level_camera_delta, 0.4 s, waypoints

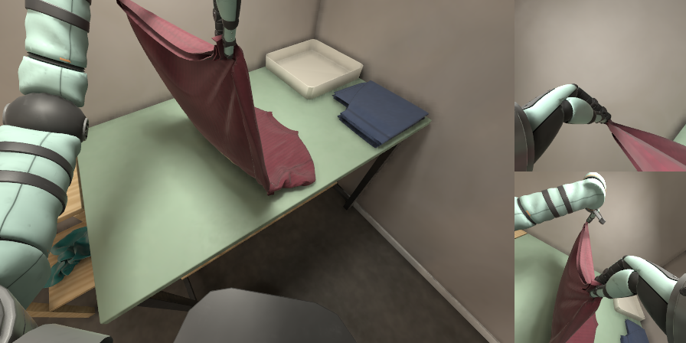R -43 122 296, -22 96 15, -27 -21 94, 0, tips 11 34 106, 19 44 106, 6 47 107. L -317 123 600, -24 88 41, 30 47 -83, 0, tips 10 -40 104, 18 -38 104, 3 -43 107. Base. Camera 540, -2 81 58, 100 2 0

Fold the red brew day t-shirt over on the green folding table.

R522500521500500500500t506538480i496477487m498485492 L523499521500500500501t507468482i496518489m501514492 B476517500
